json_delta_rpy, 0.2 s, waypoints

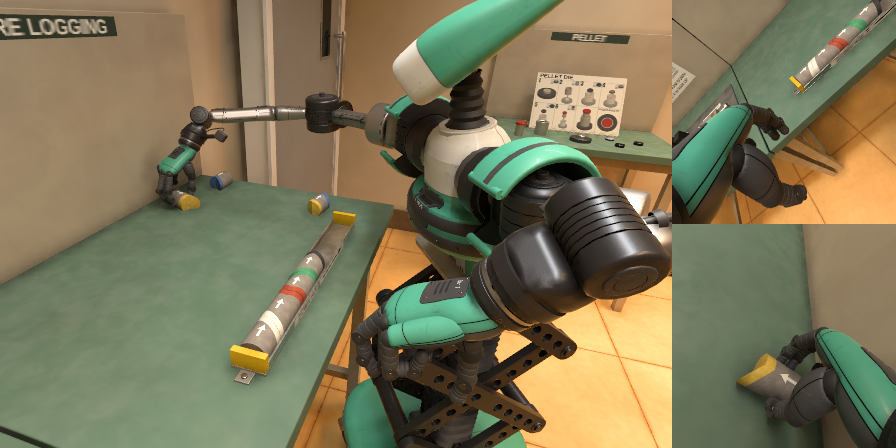R 645 -416 25, -1 -1 -100, 76 65 -1, 42, tips 15 18 124, 24 75 125, 6 76 125, -10 40 64, -21 40 58. L 319 400 162, -1 0 -100, -77 63 0, 68, tips 15 -5 125, 24 -88 126, 6 -89 125, -10 -40 66, -22 -39 59. Base. Camera 476 668 478, -22 -87 -45, -97 22 4

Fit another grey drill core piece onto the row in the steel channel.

{"right": {"position": {"x": -0.2, "y": -0.3, "z": -0.3}, "rotation": {"roll": 0.1, "pitch": 0.0, "yaw": 0.0}, "grip": 0.27, "thumb": {"thumb_x": 2.0, "thumb_y": 27.6, "thumb_z": -7.0}, "index": {"index_x": -1.6, "index_y": -15.2, "index_z": -3.0}, "middle": {"middle_x": -1.0, "middle_y": -14.2, "middle_z": -4.0}, "ring": {"ring_x": 0.0, "ring_y": 0.0, "ring_z": -3.4}, "little": {"little_x": 0.6, "little_y": 0.4, "little_z": -1.9}}, "left": {"position": {"x": 0.0, "y": -0.1, "z": 0.0}, "thumb": {"thumb_x": 0.1, "thumb_y": 0.2, "thumb_z": 0.0}, "index": {"index_x": 0.0, "index_y": -0.2, "index_z": 0.0}, "middle": {"middle_x": 0.0, "middle_y": 0.1, "middle_z": 0.4}, "ring": {"ring_x": 0.0, "ring_y": 0.0, "ring_z": -0.4}, "little": {"little_x": 0.2, "little_y": 0.0, "little_z": -0.3}}}
